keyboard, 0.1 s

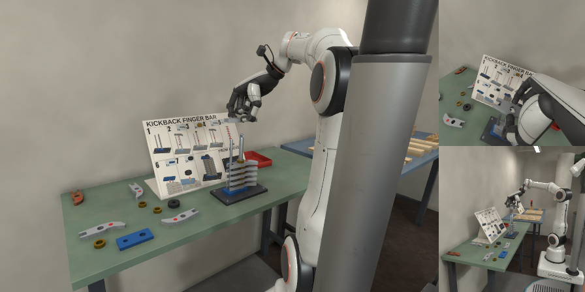R 69 172 822, -26 94 -22, -56 4 83, 15, tips 24 41 154, 25 91 156, 9 64 89, -14 61 80, -31 59 72. Base. Camera 451, 1 30 95, 100 -2 0

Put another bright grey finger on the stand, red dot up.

> d6 f3 w7 x15
